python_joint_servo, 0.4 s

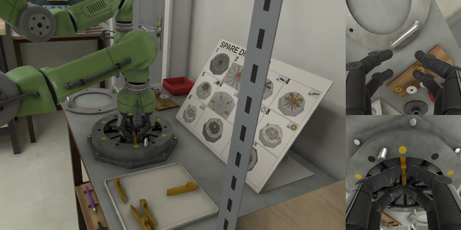R joints -24 -16 33 86 156 115 -4, 402 14 63, 3 28 -96, -99 13 0, 2, tips 18 -8 146, 18 10 146, -18 5 145, -18 -5 145. L joints 26 -12 49 70 129 135 -18, 437 371 109, 0 0 -100, 52 85 0, 34, tips 18 25 147, 18 -25 147, -18 -25 147, -18 25 147. Torso joints 822. Base. Camera 257 -685 472, 30 84 -44, 95 -31 6
right.servo_j([-0.426, -0.277, 0.569, 1.493, 2.721, 2.000, -0.069])
right.gripper.move(0.002)
right.move_thumb(0.018, -0.008, 0.146)
right.move_index(0.018, 0.010, 0.146)
right.move_middle(-0.018, 0.005, 0.145)
right.move_ring(-0.018, -0.005, 0.145)
left.servo_j([0.452, -0.214, 0.850, 1.223, 2.257, 2.363, -0.311])
left.gripper.move(0.034)
left.move_thumb(0.018, 0.025, 0.147)
left.move_index(0.018, -0.025, 0.147)
left.move_middle(-0.018, -0.025, 0.147)
left.move_ring(-0.018, 0.025, 0.147)
torso.move(0.822)
base.move(0.000, 0.000, 0.000)

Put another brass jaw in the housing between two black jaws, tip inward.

right.servo_j([-0.431, -0.276, 0.573, 1.491, 2.707, 2.008, -0.069])
right.gripper.move(0.003)
right.move_thumb(0.018, -0.009, 0.146)
right.move_index(0.018, 0.011, 0.146)
right.move_middle(-0.018, 0.006, 0.145)
right.move_ring(-0.018, -0.006, 0.145)
left.move_middle(-0.018, -0.026, 0.146)
left.move_ring(-0.018, 0.025, 0.146)
